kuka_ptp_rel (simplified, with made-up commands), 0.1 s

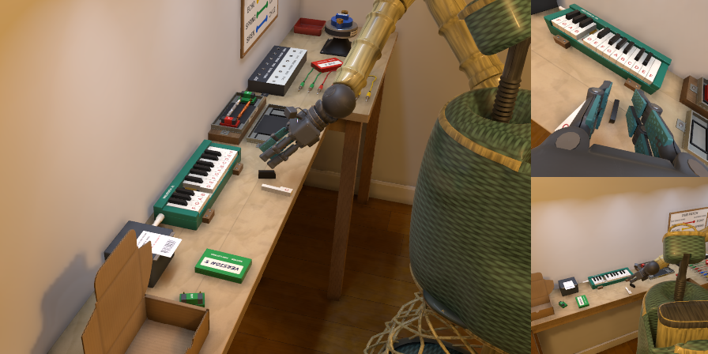R joints 131 20 62 134 53 44 96, 569 157 77, 55 49 -68, 66 -75 0, 36. Torso joints 471. Camera -346 1345 973, 52 -66 -54, -78 -63 3

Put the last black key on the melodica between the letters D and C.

PTP_REL {A1 -0.49, A2 -0.12, A3 -0.11, A4 -0.14, A5 -0.58, A6 0.13, A7 0.20}
